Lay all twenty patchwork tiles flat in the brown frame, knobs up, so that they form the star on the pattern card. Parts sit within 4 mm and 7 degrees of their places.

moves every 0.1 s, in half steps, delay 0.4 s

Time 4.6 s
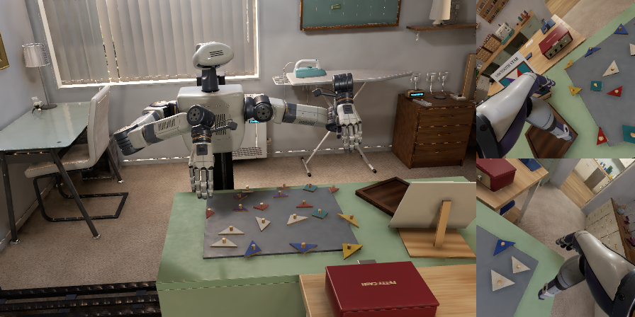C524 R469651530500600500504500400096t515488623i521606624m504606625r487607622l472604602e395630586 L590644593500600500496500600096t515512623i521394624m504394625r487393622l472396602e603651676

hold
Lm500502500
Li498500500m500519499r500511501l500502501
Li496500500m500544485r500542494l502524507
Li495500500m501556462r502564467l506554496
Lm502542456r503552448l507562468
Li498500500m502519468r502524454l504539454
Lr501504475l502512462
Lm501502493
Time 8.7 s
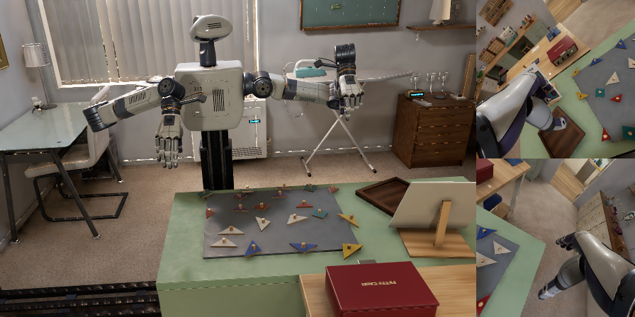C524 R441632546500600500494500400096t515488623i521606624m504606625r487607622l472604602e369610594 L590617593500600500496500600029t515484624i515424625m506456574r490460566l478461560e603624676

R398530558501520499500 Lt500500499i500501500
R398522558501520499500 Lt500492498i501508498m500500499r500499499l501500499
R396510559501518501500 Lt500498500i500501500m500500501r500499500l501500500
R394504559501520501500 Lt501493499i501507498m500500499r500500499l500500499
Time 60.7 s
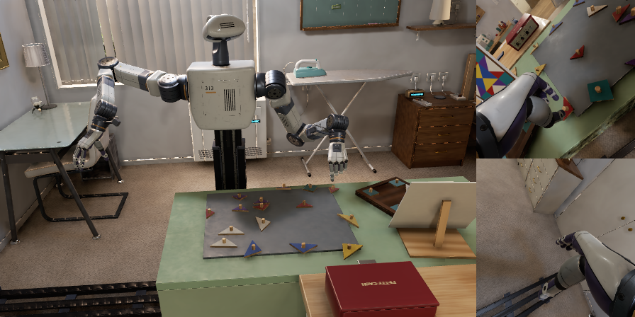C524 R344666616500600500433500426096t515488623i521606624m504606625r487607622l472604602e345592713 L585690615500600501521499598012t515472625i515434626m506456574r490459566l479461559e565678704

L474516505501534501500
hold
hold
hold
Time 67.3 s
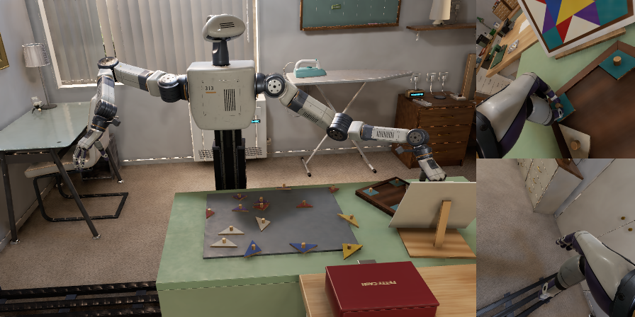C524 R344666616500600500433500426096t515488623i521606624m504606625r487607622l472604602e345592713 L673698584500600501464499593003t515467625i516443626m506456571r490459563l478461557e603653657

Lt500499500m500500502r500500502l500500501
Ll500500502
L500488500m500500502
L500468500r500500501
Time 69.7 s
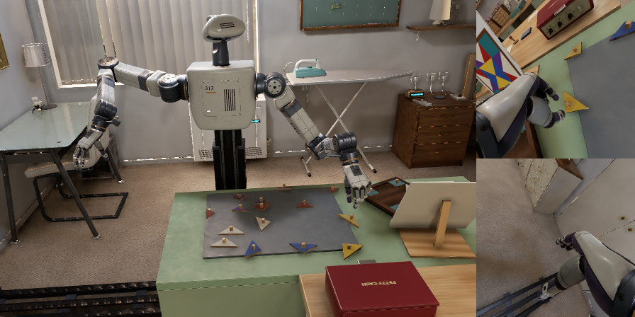C524 R344666616500600500433500426096t515488623i521606624m504606625r487607622l472604602e345592713 L588690559500600500471500596012t515473625i515434626m506456574r490459566l478461559e579677657

L384500467499506501500
L386500467
L385500468500504500500
L385500468500506500500
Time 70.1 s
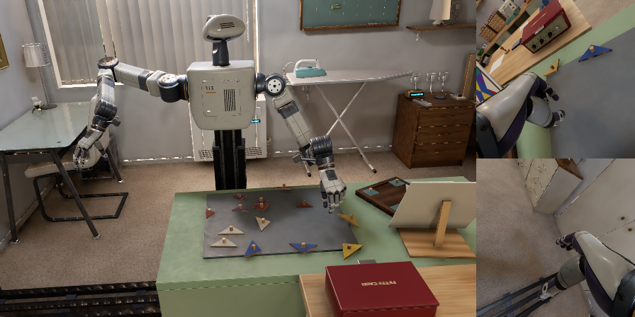C524 R344666616500600500433500426096t515488623i521606624m504606625r487607622l472604602e345592713 L565690553500600500475500597012t515473625i515434626m506456574r490459566l478461559e570680649

L385500468
L385500466499504501500
L385500466500504500500e443490452
L382500465500506500500e469476444
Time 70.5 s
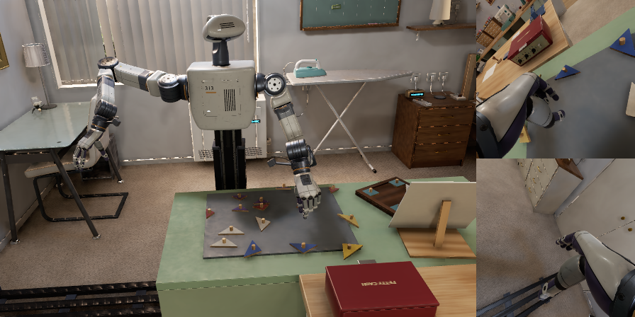C524 R344666616500600500433500426096t515488623i521606624m504606625r487607622l472604602e345592713 L544690547500600500477500597012t515473625i515434626m506456574r490459566l478461559e562682641

L385500468e479470440
L385500468499504501500e481464436
L385500468e478456433
L389502467500504500500e474450431
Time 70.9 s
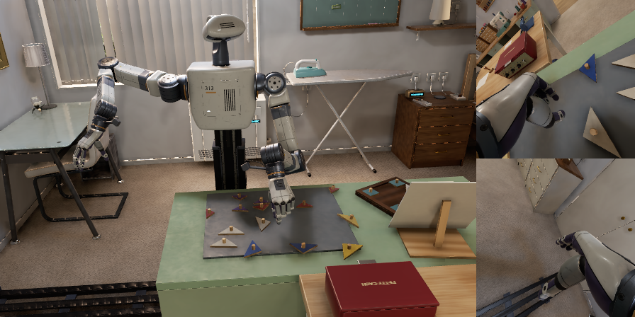C524 R344666616500600500433500426096t515488623i521606624m504606625r487607622l472604602e345592713 L518690539500600500481500598012t515473625i515434626m506456574r490459566l478461559e548680629

L398506470e455460446
L409510473e442476464
L426514479e444486481
L448518486
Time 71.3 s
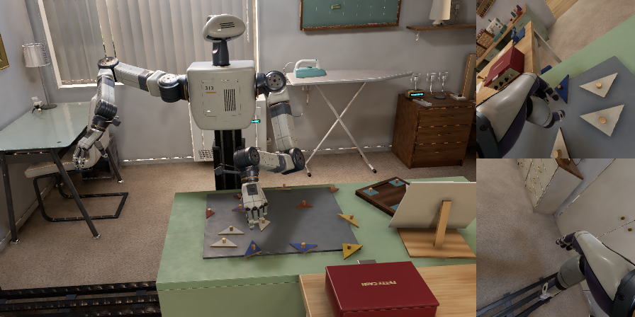C524 R344666616500600500433500426096t515488623i521606624m504606625r487607622l472604602e345592713 L495691533501600500483500599012t515473625i515434626m506456574r490459566l478461559e543671615

L469516493499502501500
L487510495
hold
hold
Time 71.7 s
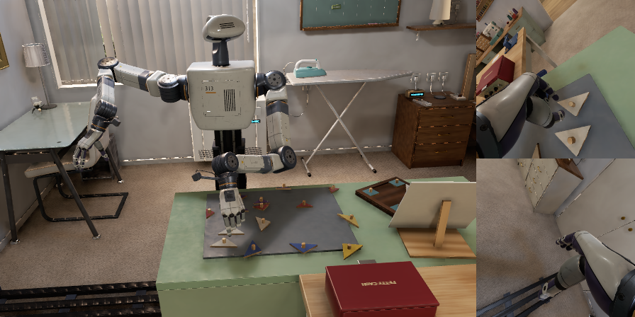C524 R344666616500600500433500426096t515488623i521606624m504606625r487607622l472604602e345592713 L481693528501600500484500599012t515473625i515434626m506456574r490459566l478461559e534668610

hold
L499512501
L499522501t500498500i500502500
L499526501501500501500
L500520500t500494500i500507500
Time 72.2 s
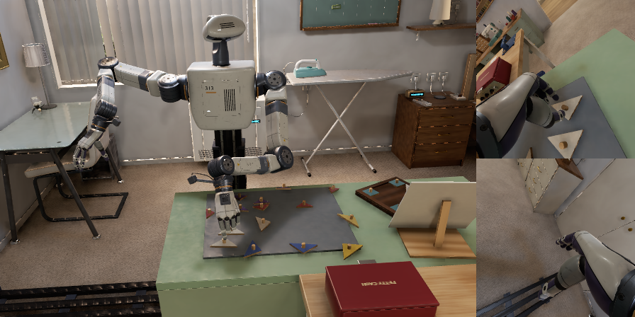C524 R344666616500600500433500426096t515488623i521606624m504606625r487607622l472604602e345592713 L478695528500600499485501599012t515473625i515434626m506456574r490459566l478461559e531667610

L500516500i500507500
L500510500t500495500i501507500
L500504500t500495500i501507500
L500504500t500495500
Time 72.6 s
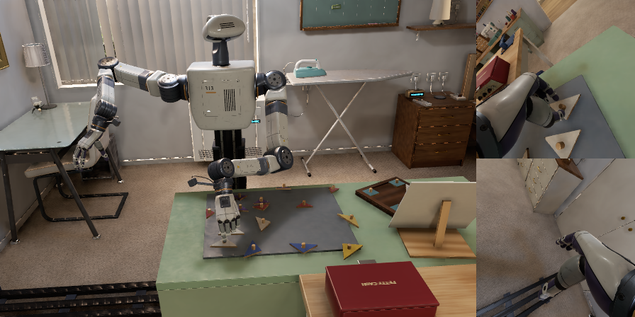C524 R344666616500600500433500426096t515488623i521606624m504606625r487607622l472604602e345592713 L478698528500600500485500599010t515471625i515436626m506456574r490459566l478461559e531668611

Lt501497499i501505498r500500499
Lm500500498r500500498l501500498
Lm500500497
Lr500500498
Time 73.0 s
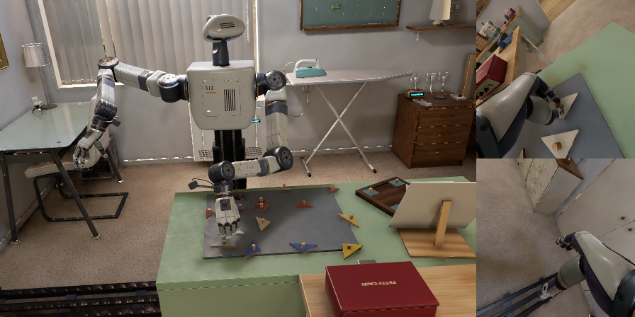C524 R344666616500600500433500426096t515488623i521606624m504606625r487607622l472604602e345592713 L478700528499600500485500599002t515466625i516442627m506456574r490459566l478461559e531669612

hold
L500488500
L500468500
L515450505
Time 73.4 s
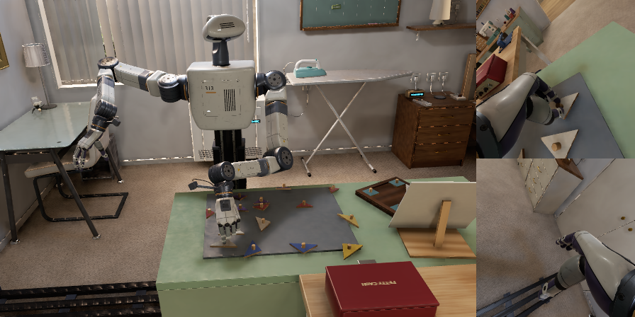C524 R344666616500600500433500426096t515488623i521606624m504606625r487607622l472604602e345592713 L478701528499600500485500599002t515467625i516443626m506456571r491459564l479461558e531669612

L544444511500498500500
L576452519e564500503
L598468525501496499500e587502511
L612484529501494499500e594506524
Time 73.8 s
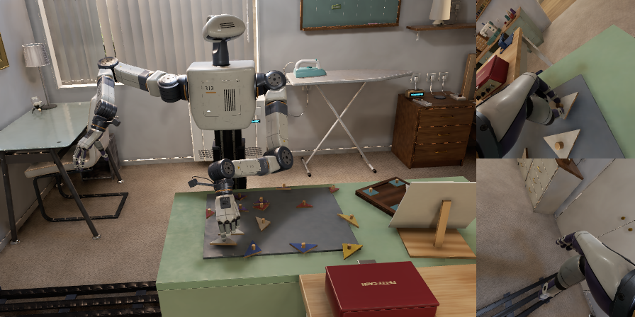C524 R344666616500600500433500426096t515488623i521606624m504606625r487607622l472604602e345592713 L478695528499600500485500599002t515467625i516443626m506456571r491459563l479461557e532668611

L618494532500492500500e592512537
L615500532501492501500
L618500532501492499500
L618500532501490499500
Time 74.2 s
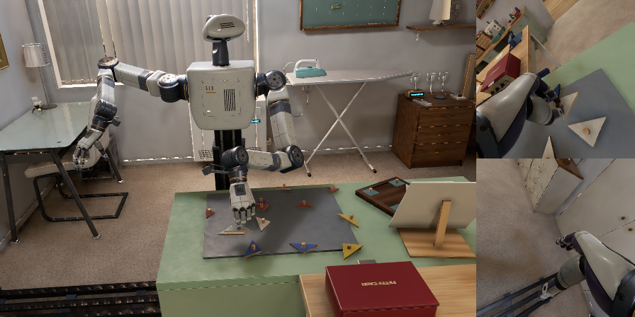C524 R344666616500600500433500426096t515488623i521606624m504606625r487607622l472604602e346592713 L497688533500600500482500598002t515467625i516443626m506456571r491459563l479461557e547669613

L618500532501488499500
L618500532501486501500
L617500530500486500500e576486555
L617500530501486499500
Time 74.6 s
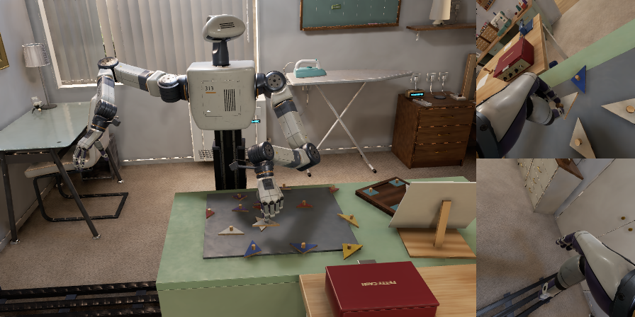C524 R344666616500600500433500426096t515488623i521606624m504606625r487607622l472604602e346592713 L517688538500600500477500597002t515467625i516443626m506456571r491459563l479461557e560670620

L619500530501486499500
L618500532503486500500
L618500532500484500500
L617500530500484500500
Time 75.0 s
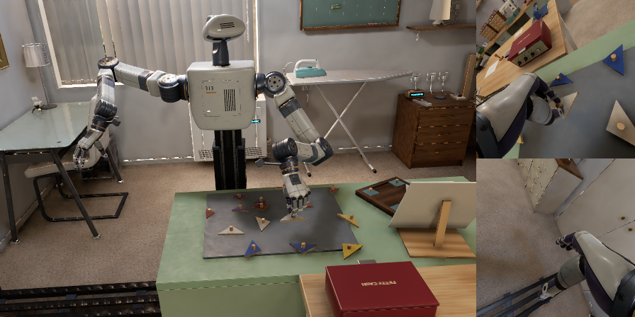C524 R344666616500600500433500426096t515488623i521606624m504606625r487607622l472604602e346592713 L544688546500600500467500594002t515467625i516443626m506456571r491459563l479461557e579668634

L617500530500484500500
L617500530501486499500
L617500530501486499500
L618500532501486499500
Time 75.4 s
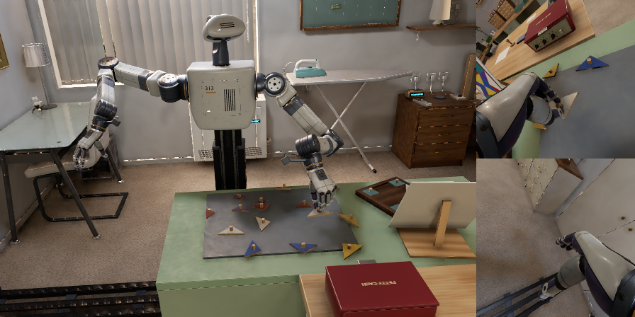C524 R344666616500600500433500426096t515488623i521606624m504606625r487607622l472604602e345592713 L567688552499600500457499590002t515467625i516443626m506456571r491459563l479461557e591664646

L618500532500484500500
L617500530500486500500e531466548
L618500532500486500500
L617500530501488499500
